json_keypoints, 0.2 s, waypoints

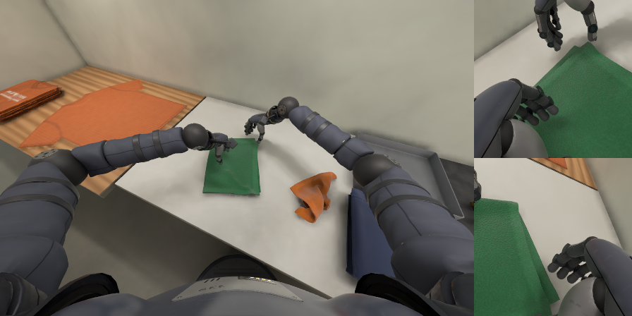R 657 -76 56, -6 11 -99, 75 66 2, 55, tips 15 11 125, 21 82 126, 4 82 126, -13 83 122, -28 84 110. L 538 55 65, -2 -9 -100, -96 28 0, 54, tips 15 -12 125, 21 -81 126, 4 -82 126, -13 -82 122, -28 -84 109. Base. Head 0 52. Camera 125 0 566, 62 0 -78, 0 -100 0
{"right": {"points": [665.1, -88.5, 175.3, 629.2, -100.7, 55.3, 685.5, -50.7, 57.1], "thumb": [14.8, 11.5, 124.8], "index": [21.4, 82.0, 125.5], "middle": [3.8, 81.6, 125.6], "ring": [-12.7, 82.6, 121.6], "little": [-27.8, 84.3, 109.6]}, "left": {"points": [541.0, 66.4, 184.0, 502.5, 65.7, 64.5, 573.7, 44.7, 64.7], "thumb": [14.8, -12.2, 124.7], "index": [21.2, -81.4, 125.6], "middle": [4.0, -81.7, 125.7], "ring": [-12.7, -82.1, 122.0], "little": [-27.7, -83.6, 109.4]}, "base": [0.0, 0.0, 0.000], "head": [0.000, 0.901]}

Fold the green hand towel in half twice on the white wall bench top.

{"right": {"points": [670.0, -86.3, 173.8, 631.0, -94.1, 54.4, 691.8, -49.3, 55.5], "thumb": [14.8, 11.2, 124.7], "index": [21.3, 81.4, 125.5], "middle": [3.8, 81.7, 125.6], "ring": [-12.6, 82.0, 121.7], "little": [-27.7, 83.5, 109.6]}, "left": {"points": [575.5, 76.0, 181.8, 535.2, 73.2, 62.7, 607.2, 53.2, 62.3], "thumb": [14.9, -12.6, 124.7], "index": [21.2, -81.6, 125.6], "middle": [4.0, -81.7, 125.6], "ring": [-12.7, -82.3, 122.1], "little": [-27.6, -83.6, 109.4]}}
